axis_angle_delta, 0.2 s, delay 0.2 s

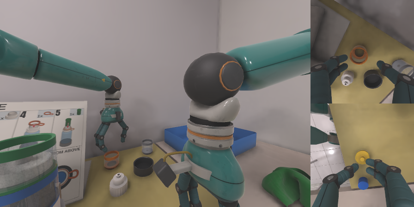R 334 -109 70, 0 0 -100, 97 26 0, 16, tips 0 -17 146, 12 16 146, -12 16 147. L 627 101 93, 0 0 -100, 72 -69 1, 68, tips 0 43 145, 12 -42 146, -12 -42 147. Base. Camera 197 -12 282, 99 -13 -7, -13 -99 0

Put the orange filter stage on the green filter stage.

right position: 0.0 0.0 0.0; gripper: 1.6; thumb: 0.0 0.0 0.0; index: 0.0 0.0 0.0; middle: 0.0 0.0 0.0
left position: -0.3 0.3 -0.9; gripper: 6.9; thumb: 0.0 0.1 0.0; index: 0.0 0.0 0.0; middle: 0.0 0.0 0.0
base: 0.0 0.0 0.0
